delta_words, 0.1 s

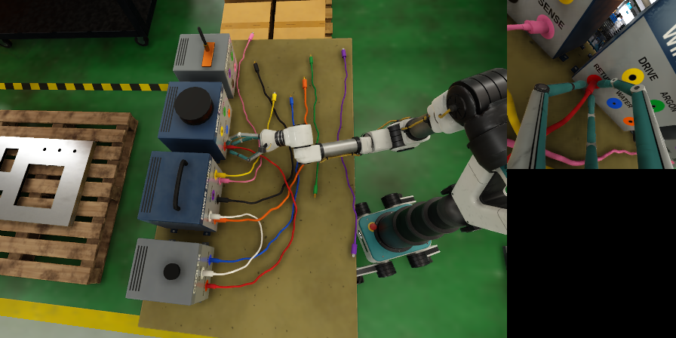R -213 1043 453, -92 38 6, -6 -29 96, 27, tips 0 -20 199, 17 10 199, -18 10 199. Base. Camera 1089, -11 94 32, 99 12 0

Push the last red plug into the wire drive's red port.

R right 0 close 7t500500501i499499500m501500500
